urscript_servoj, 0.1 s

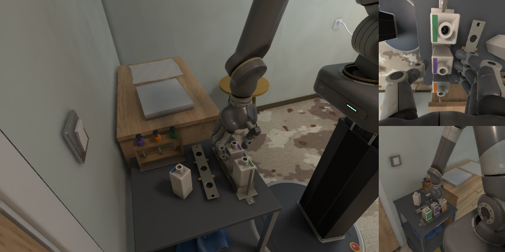R joints 14 29 17 133 -31 22 11, 453 10 969, 4 0 -100, 99 13 4, 59, tips 0 -41 175, 30 40 178, 0 40 179, -30 40 178. Torso joints 892. Base. Camera 636 487 1461, -6 -78 -62, -99 13 -7
servoj([0.2445, 0.4999, 0.2913, 2.3217, -0.5364, 0.3786, 0.1971])
rq_move(157)
set_thumb([0.000, -0.041, 0.175])
set_index([0.030, 0.040, 0.178])
set_middle([0.000, 0.040, 0.179])
set_ring([-0.030, 0.040, 0.178])
set_torso([0.892])
set_base([0.000, 0.000, 0.0000])

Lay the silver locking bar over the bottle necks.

servoj([0.2549, 0.4871, 0.3030, 2.3234, -0.5310, 0.3921, 0.1850])
rq_move(154)
set_thumb([0.000, -0.042, 0.176])
set_index([0.030, 0.041, 0.178])
set_middle([0.000, 0.042, 0.179])
set_ring([-0.030, 0.041, 0.178])
set_base([0.000, 0.000, 0.0002])
